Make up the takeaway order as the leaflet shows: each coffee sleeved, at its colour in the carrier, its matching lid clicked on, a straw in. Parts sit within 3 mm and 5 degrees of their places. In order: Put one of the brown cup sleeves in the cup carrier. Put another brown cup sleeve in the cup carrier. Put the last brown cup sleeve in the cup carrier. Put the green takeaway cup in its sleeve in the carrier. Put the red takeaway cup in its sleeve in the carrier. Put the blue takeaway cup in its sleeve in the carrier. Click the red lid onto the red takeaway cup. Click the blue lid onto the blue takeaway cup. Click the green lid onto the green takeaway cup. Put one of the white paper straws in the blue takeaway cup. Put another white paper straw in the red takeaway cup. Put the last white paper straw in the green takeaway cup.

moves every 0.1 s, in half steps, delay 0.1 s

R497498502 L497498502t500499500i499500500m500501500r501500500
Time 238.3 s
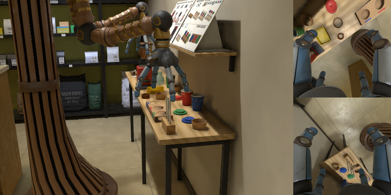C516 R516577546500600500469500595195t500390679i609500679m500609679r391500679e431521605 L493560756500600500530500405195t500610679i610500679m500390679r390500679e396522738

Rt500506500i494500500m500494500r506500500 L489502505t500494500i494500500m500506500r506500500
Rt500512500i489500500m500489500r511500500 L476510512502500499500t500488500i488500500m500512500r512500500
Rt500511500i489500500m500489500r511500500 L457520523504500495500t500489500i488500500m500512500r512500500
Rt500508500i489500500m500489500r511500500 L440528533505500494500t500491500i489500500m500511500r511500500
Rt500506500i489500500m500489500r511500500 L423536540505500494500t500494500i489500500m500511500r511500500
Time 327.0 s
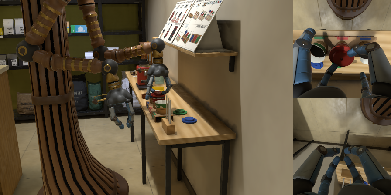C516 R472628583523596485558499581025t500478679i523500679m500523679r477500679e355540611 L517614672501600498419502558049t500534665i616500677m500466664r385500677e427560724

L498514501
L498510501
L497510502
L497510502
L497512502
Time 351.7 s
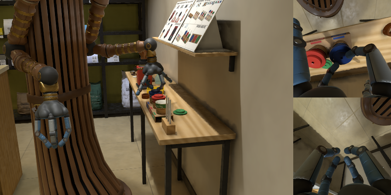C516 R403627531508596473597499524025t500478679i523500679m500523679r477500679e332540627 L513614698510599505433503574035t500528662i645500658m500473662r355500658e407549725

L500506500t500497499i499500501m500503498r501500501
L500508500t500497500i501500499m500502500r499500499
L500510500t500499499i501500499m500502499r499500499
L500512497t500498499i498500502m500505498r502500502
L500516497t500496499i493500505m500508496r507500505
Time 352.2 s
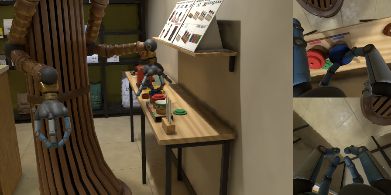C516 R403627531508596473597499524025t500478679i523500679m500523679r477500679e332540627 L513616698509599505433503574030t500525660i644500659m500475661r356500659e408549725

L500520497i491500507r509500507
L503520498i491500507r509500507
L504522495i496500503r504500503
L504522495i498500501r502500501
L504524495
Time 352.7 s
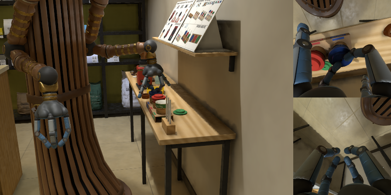C516 R403627531508596473597499524025t500478679i523500679m500523679r477500679e332540627 L513617699509599506433502574018t500521656i631500670m499483657r369500670e408549725

Lr501500500
Li502500499
hold
L505522494
hold
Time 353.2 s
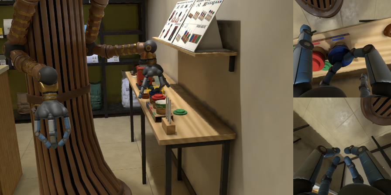C516 R403628531508596473597499524025t500478679i523500679m500523679r477500679e332540627 L513617699509599506433502574017t500520656i627500672m499483656r377500675e408549725

hold
L504524495
L503524498
L503526498
hold
hold
L504526495
hold
L504526495
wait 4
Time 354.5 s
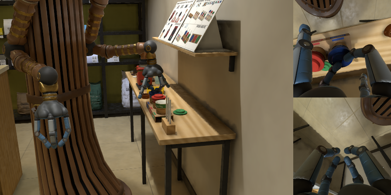C516 R403627531508596473597499524025t500478679i523500679m500523679r477500679e332540627 L513618699509599505433502574016t500520655i628500672m499484655r377500675e407549725

hold
hold
hold
hold
hold
L505526497
L503526498
hold
hold
hold
L503528498
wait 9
L504518495t500501505i503500498m501498504r497500498
L504510495t500504506i505500496m501494505r487500492
L504500495t500507507i513500490m501490507r480500485
L504490495t500509508m501487507r482500487
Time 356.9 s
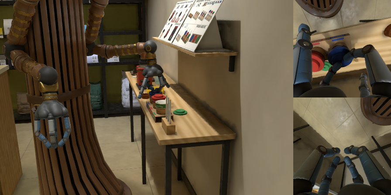C516 R403627531508596473597499524025t500478679i523500679m500523679r477500679e332540627 L513618699509599505433502574016t500520656i630500671m499484656r376500674e407549725

L502482496t500512507i512500491m500486506
L500478500m500492503
L498480501t500507501m500494501r495500496
L500484500t500501499i505500496m500499499r495500496
L502488499t500503502i505500496m500495503r495500496
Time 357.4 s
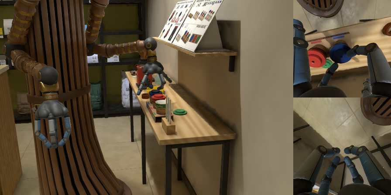C516 R403627531508596473597499524025t500478679i523500679m500523679r477500679e332540627 L513613698510599505433503574045t500533664i641500662m500468664r359500662e407549725

L502494499t500503503
hold
hold
R500500500
R500494500e500492500 L500494500e500492500
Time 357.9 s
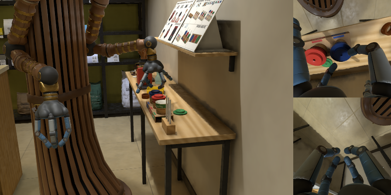C516 R403627531508596473597499524025t500478679i523500679m500523679r477500679e332540627 L513611698510599505433503574053t500537667i646500658m500463666r354500658e408549725

R500482500e500480500 L500480500e500480500
R500468500e500466500 L500468500e500466500
R500458500e500460500 L499458498e500460500
R499448498e498458501 L499448498e501458502
R499452498e500458500 L500452500e501460502
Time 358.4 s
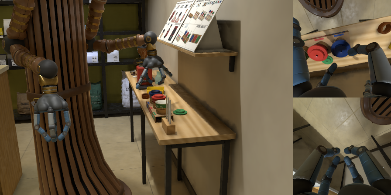C516 R403619531508596473597499524025t500478679i523500679m500523679r477500679e332534627 L513603698510599505433503574054t500537667i646500658m500463666r354500658e408543725

R500456500e500458500 L500456500e500460500
R500460500e500460500 L500458500e500460500
R500464500e500460500 L500462500e500460500
R500464500e500460500 L500464500e500460500
R500460500e500460500 L500460500e500460500
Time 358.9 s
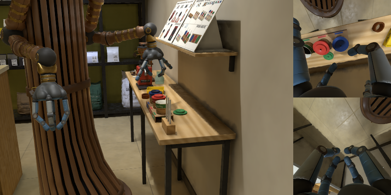C516 R403607531508596473597499524025t500478679i523500679m500523679r477500679e332523628 L513591698509599505433503574054t500537667i646500658m500463666r354500658e408532725

R500460500e500460500 L500460500e500460500
R499462498e500460500 L500462500e500460500
R499462498e500460500 L500460500e500460500
R500462500e500460500 L499460498e500460500
R500468500e502460499 L499468498e500460500
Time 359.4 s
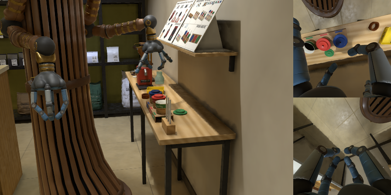C516 R403596531508596473597499524025t500478679i523500679m500523679r477500679e332512627 L513580698510599505433503574054t500537667i646500658m500463666r354500658e408521725

R500480500e502470499 L500480500e500466500
hold
hold
hold
hold
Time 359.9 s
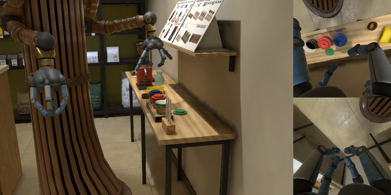C516 R403593531508596473597499524025t500478679i523500679m500523679r477500679e332506627 L513576698510599505433503574054t500537667i646500658m500463666r354500658e408515725

hold
L509506489502496496500t500501502m500497504
L517512476503490493500t500504505
L530520459504482488500t500503504
L542528448505476482500t500501501
L549532441504472478500
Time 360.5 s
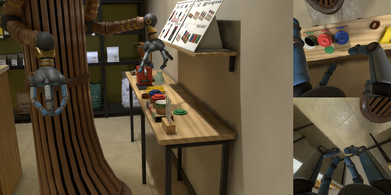C516 R403592531508596473597499524025t500478679i523500679m500523679r477500679e332505627 L517579694514599508427505568060t500540671i646500658m500460670r354500658e410516722

L552534439501470477500
L556538441498470477500t500501500
L559540444498470477500
R500500500 L559542449495470479500
L559544451492470479500
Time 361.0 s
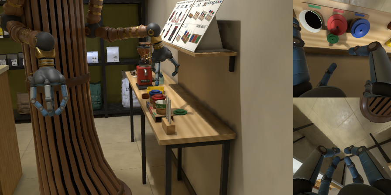C516 R403592531508596473597499524025t500478679i523500679m500523679r477500679e332505627 L531588680529595515414518548059t500539670i646500657m500460670r354500658e418522712

L559548459489470481500
L558554464485472482500
L553560470481472484500
L547566479481472487500
L537574486479472491500
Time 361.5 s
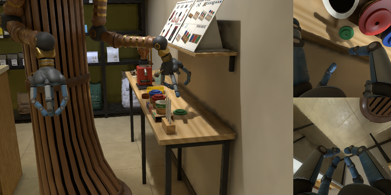C516 R403593530508596473597499524025t500478679i523500679m500523679r477500679e332506627 L549603667541590516409538517060t500540670i646500657m500460670r354500658e429526702

L527580493477470492500
L514580502477472499500
L502576510476474507500
L496562515478476518500
L490546517483478524500
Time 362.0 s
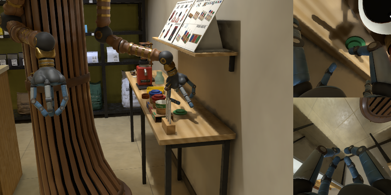C516 R403593530508596474597499524025t500478679i523500679m500523679r477500679e332506627 L556625665539591510410541483060t500540670i646500657m500460670r354500658e437527697

L488530518485482528500
L487522516487484531500
L487514516491486533500
L488508514493488532500
L491506511496490525500
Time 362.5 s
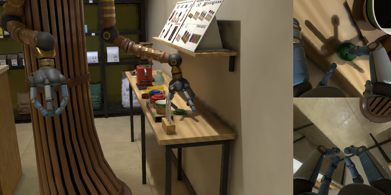C516 R403593531508596473597499524025t500478679i523500679m500523679r477500679e332506627 L552634669513599502408513464060t500540670i646500657m500460670r354500658e448528692

L493506507497494517500
L495504503499498508500
hold
L497498502
hold
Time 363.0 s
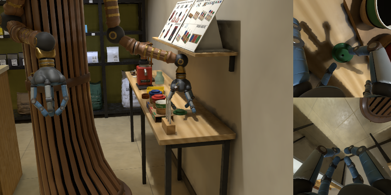C516 R403593531508596473597499524025t500478679i523500679m500523679r477500679e332506627 L550636671500600500409500459060t500540670i646500657m500460670r354500658e455528690

hold
hold
hold
L497498502
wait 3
L498512501
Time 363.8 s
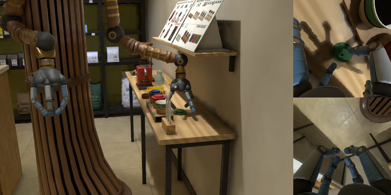C516 R403593531508596473597499524025t500478679i523500679m500523679r477500679e332506627 L550635671500600500409500459060t500540670i646500657m500460670r354500658e454528690

L500526500
L500526500
L498520501t500498498m500503496
L498514501t500494493m500505493
L498508501m500505493
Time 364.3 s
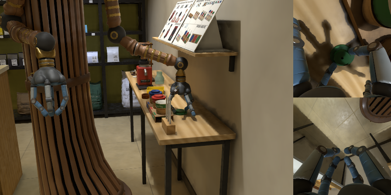C516 R403593530508596473597499524025t500478679i523500679m500523679r477500679e332505627 L550641671500600500409500459058t500539669i646500657m500461670r354500658e457527689

L498506501m499500500
L500502500t500499502m500502500
Lt500500504i496500503m500506498r504500503
Lt500497503i493500506m501510496r507500506
Lt500497501i492500506m500511495r508500506
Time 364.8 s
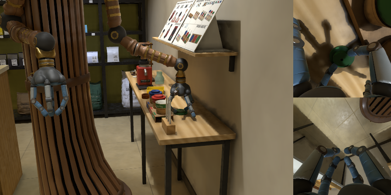C516 R403593531508596473597499524025t500478679i523500679m500523679r477500679e332505627 L550642671500600500409500459051t500535666i645500658m500464665r355500658e457527689

L498502501t500495498i492500506m500511493r508500506
L498502501t500496497i492500506m500508494r508500506
L496500501i492500505m500508495r508500505
L496500501i492500505r508500505
Lt500494497i492500505m500509496r508500505
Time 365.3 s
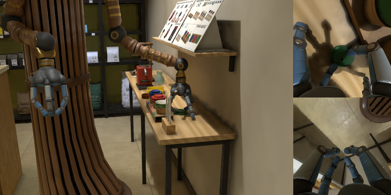C516 R403593530508596473597499524025t500478679i523500679m500523679r477500679e332506627 L550642671500600500409500459049t500535666i633500668m500466663r367500668e457527689

Lt500494496i492500505r508500505
Lt500493496i491500505r509500505
Li492500504r508500504
L500496500
L500490500i496500502r504500502
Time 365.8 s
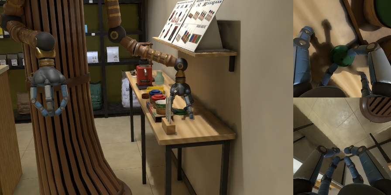C516 R403593531508596473597499524025t500478679i523500679m500523679r477500679e332506627 L550642671500600500409500459049t500535666i620500675m500466663r380500675e457527689

L498484501
L498482501500500497500
L504482502505498489500
L505484504507494483500
L506482505511492478500
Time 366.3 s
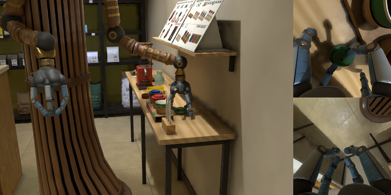C516 R403593531508596473597499524025t500478679i523500679m500523679r477500679e332506627 L550639671502600501409502459049t500534665i616500677m501466664r384500677e454528690

L508478504514492471500
L505472504514492471500
L501464502510492473500
L497446500508492477500
L488430494507492483500
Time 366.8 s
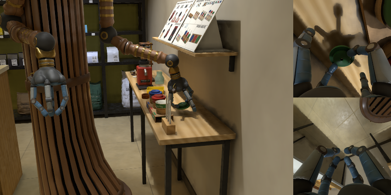C516 R403593530508596473597499524025t500478679i523500679m500523679r477500679e332506627 L553631673526596513417529453048t500534665i616500677m501466664r384500677e442528694

L478420486504490492500
L468418476500486500500
L456428465496484508500
L449444455493482515500
L442462448489478520500
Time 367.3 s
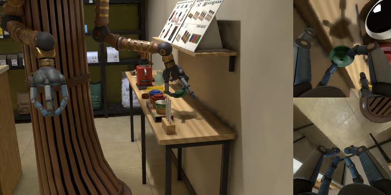C516 R403593531508596473597499524025t500478679i523500679m500523679r477500679e332506627 L546610667530594518424535445048t500534665i616500677m501466664r384500677e432526698

L438476446484476523500
L436492447482476523500
L437502452481478521500
L444510459484480519500
L454514466485482518500
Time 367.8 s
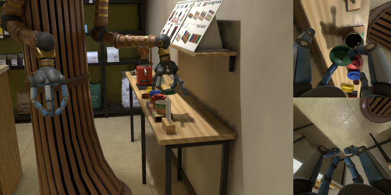C516 R403593530508596473597499524025t500478679i523500679m500523679r477500679e332506627 L529605653510599508434513426048t500534665i616500677m501466664r384500677e431526696

L467516477489486512500
L479516488491492509500
L488510494i499500500m498509495r501500500
hold
L498500501
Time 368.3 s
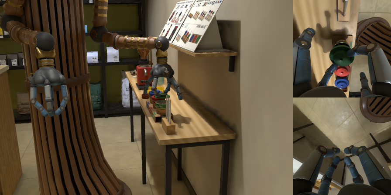C516 R403593530508596473597499524025t500478679i523500679m500523679r477500679e332506627 L521609647500600500441500419048t500534665i616500677m500466664r384500677e430526696

hold
hold
hold
L502508499503500498500
L500518497508500494500
L500524497508500494500
